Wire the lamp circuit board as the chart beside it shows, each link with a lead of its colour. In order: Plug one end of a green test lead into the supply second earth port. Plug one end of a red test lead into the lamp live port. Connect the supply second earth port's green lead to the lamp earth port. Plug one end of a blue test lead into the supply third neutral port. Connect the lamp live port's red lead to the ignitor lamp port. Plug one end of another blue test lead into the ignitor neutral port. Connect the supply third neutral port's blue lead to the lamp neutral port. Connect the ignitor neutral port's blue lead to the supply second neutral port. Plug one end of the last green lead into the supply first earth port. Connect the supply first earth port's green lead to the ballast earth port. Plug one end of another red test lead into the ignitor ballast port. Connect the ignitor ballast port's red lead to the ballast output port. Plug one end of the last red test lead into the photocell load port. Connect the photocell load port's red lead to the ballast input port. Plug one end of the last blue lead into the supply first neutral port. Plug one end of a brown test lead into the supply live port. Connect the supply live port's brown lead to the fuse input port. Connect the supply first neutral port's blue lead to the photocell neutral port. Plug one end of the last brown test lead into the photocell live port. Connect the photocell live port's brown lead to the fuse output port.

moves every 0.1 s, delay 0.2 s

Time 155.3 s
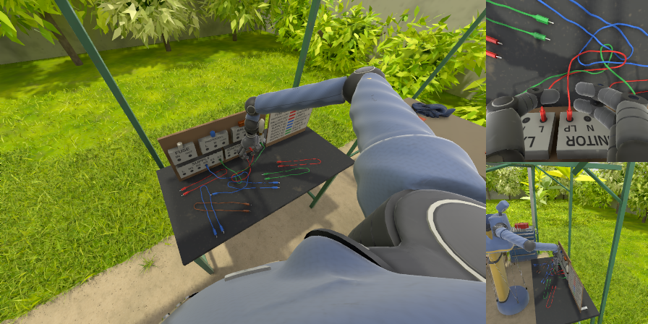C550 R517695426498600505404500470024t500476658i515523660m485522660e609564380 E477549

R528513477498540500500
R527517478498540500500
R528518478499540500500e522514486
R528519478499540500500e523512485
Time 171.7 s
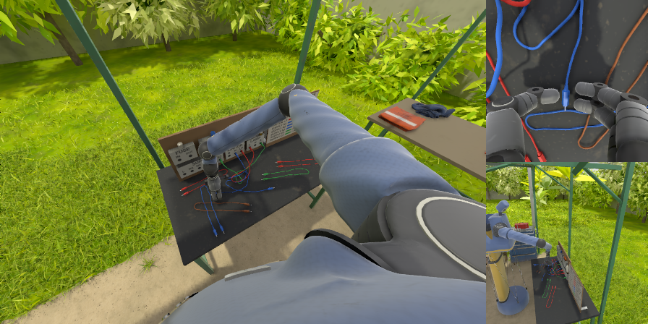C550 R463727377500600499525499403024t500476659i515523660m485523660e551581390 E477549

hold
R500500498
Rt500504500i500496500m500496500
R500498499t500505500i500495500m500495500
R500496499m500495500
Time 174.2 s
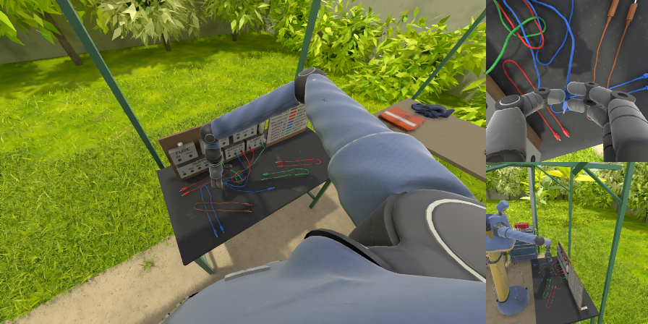C550 R471700384498600501494500400002t500486659i515509660m485511661e571564392 E477549

R550491542500521500500t500509494i500493496m500491495
R551493541500521500500e548496488
R551494541501521500500t500510494i500492496e545496487
R551496542501521501500e540498487
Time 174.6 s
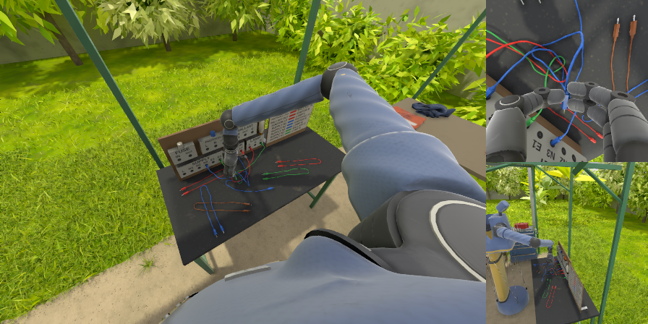C550 R492695401498600500464499407002t500486659i515509660m485511661e592561387 E477549

R551498541501521500500t500511493i500491495m500490494e536502487
R552498542501521500500e533501487
R551499541501521500500t500512493m500489494e530501487
R548499540501520500500e524502489
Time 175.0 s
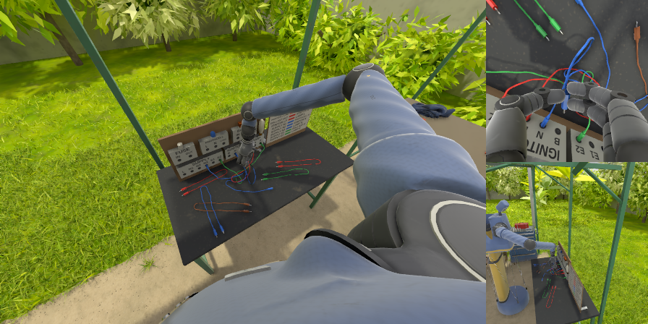C550 R514695419497600502438499422002t500486659i515509660m485511661e607561381 E477549

R541500537501518500500t500513492i500490494e515504493
R532504535501515500500m500488493e506505497
R521508532502511500500t500514491i500489494m500487493
R506513528501507500500
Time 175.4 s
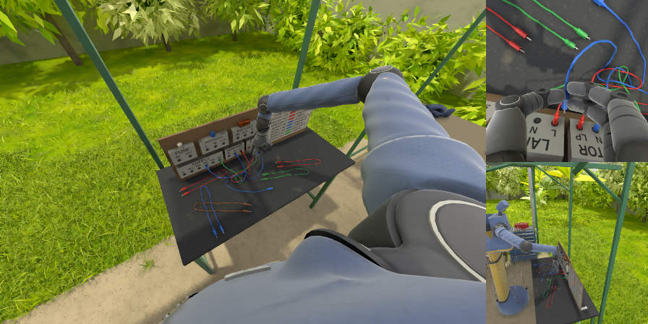C550 R533695435497600502419499442002t500486659i515509660m485511661e614561378 E477549

R494517524
R489518519t500516490i500488493m500486492
R490515515
R492510509
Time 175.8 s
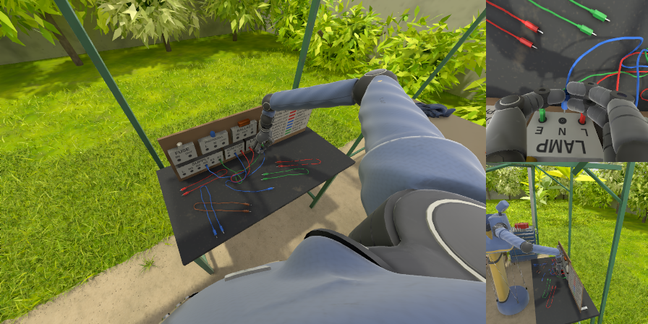C550 R535702447497600503414499449002t500486659i515509660m485511661e608565381 E477549

R496505505t500517489i500487492m500485491
R498501501
hold
R499498498501500500500t500518488i500486491m500484491
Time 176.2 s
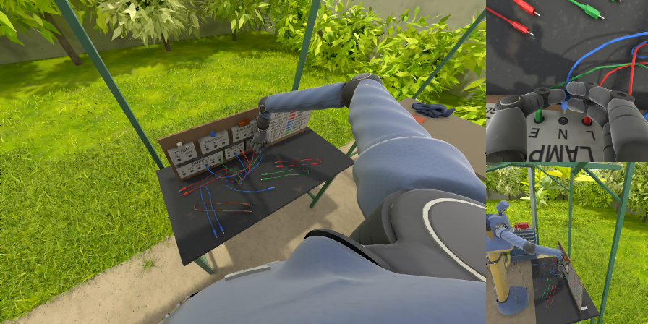C550 R533706451497600503414499449001t500486659i515509660m485511661e604568382 E477549

hold
R500498499t500519487i500485491m500483490
hold
hold
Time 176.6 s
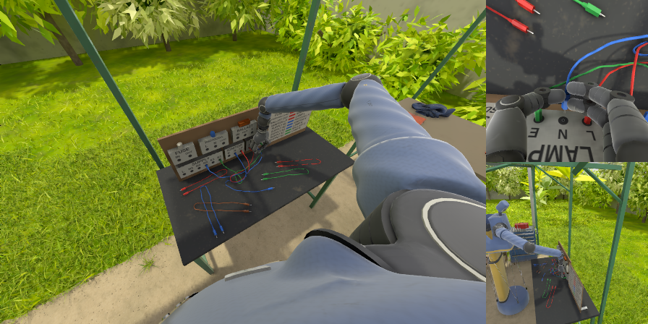C550 R533706451497600504414499449001t500486659i515509661m485511661e604568382 E477549

Rt500520486i500484490m500482489
hold
Rt500521485i500483489m500481488
R499498499
R498498501500501499500
